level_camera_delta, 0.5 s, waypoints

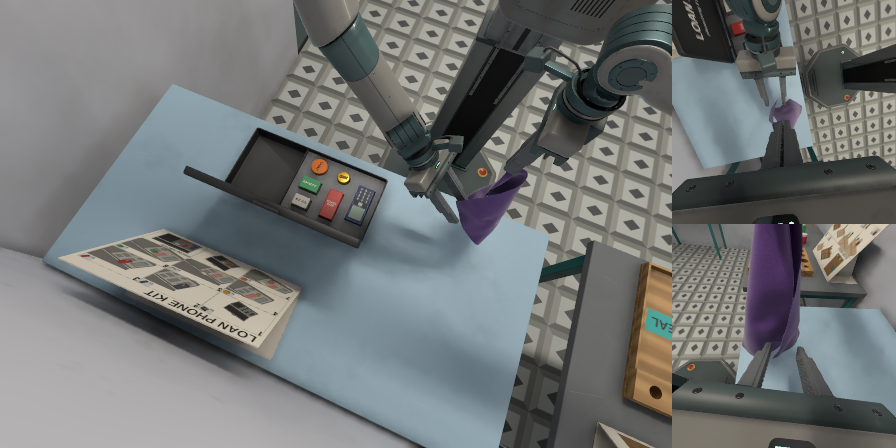R 310 737 284, 62 67 -40, -55 0 -84, 46. L 343 541 297, 0 100 0, 48 0 88, 2. Base. Camera 903, 3 95 31, 100 -3 0

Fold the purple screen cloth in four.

R500500499500500500500 L499500500500500500498 B500500500
